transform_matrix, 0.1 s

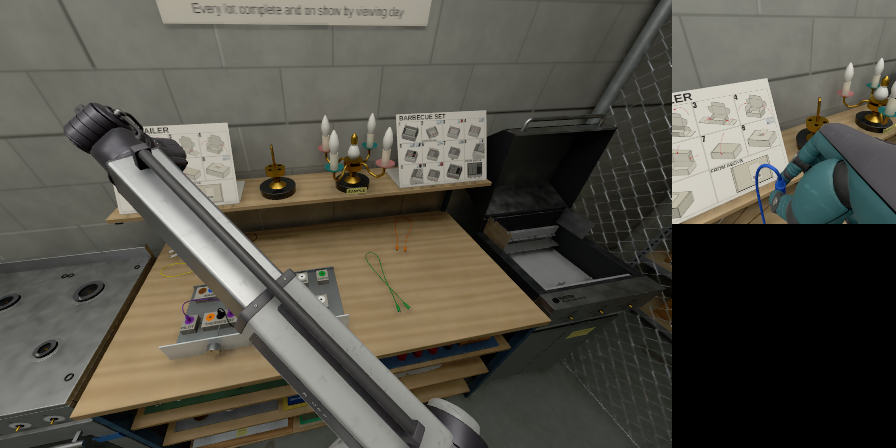R 720 457 553, 46 42 -78, 68 -73 1, 0, tips 15 43 121, 16 65 123, 7 33 71, -8 29 65, -17 31 57. Base. Camera 38 153 825, 77 -18 -61, -23 -97 0
matrix: 0.568 0.679 0.465 0.720 0.533 -0.734 0.421 0.457 0.627 0.008 -0.779 0.553; gripper: 0.000; thumb: 0.015 0.043 0.121; index: 0.016 0.065 0.123; middle: 0.007 0.033 0.071; ring: -0.008 0.029 0.065; little: -0.017 0.031 0.057
base: 0.000 0.000 0.000

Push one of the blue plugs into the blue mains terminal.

matrix: 0.550 0.692 0.467 0.689 0.534 -0.722 0.440 0.463 0.642 0.007 -0.767 0.553; gripper: 0.001; thumb: 0.017 0.053 0.117; index: 0.017 0.054 0.120; middle: 0.007 0.033 0.070; ring: -0.008 0.028 0.064; little: -0.016 0.031 0.057
